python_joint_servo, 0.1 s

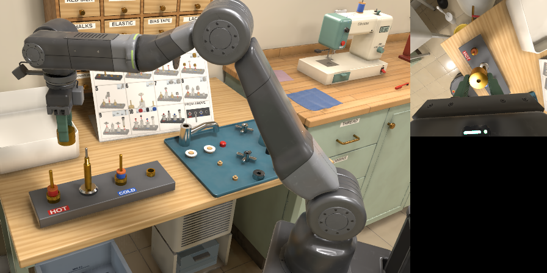R joints -8 46 50 0 84 -15, 691 26 229, -1 0 -100, 40 -92 0, 40. Torso joints 426. Camera 158 769 760, 22 -83 -51, -95 -30 9
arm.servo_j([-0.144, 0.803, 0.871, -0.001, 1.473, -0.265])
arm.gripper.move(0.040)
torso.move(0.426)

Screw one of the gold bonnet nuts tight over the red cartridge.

arm.servo_j([-0.175, 0.882, 0.805, 0.002, 1.453, -0.328])
arm.gripper.move(0.030)
